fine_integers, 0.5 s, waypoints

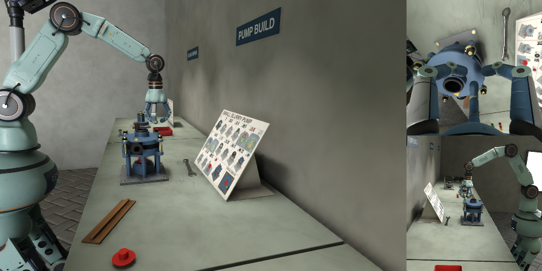R 519 7 1068, 0 0 -100, 69 -72 0, 28, tips 0 -22 132, 19 11 132, -19 11 132. Base. Camera 412 -1108 1258, 27 94 -22, 96 -27 1
51864,740,106818,-29133,-11701,-91,2802,0,-2181,13231,1914,1117,13238,-1932,1064,13246,0,0,0

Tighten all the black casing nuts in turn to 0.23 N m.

51910,3834,103254,-25775,-17963,-38,2763,0,-2225,13240,1946,1140,13240,-1915,1044,13236,3,19,0
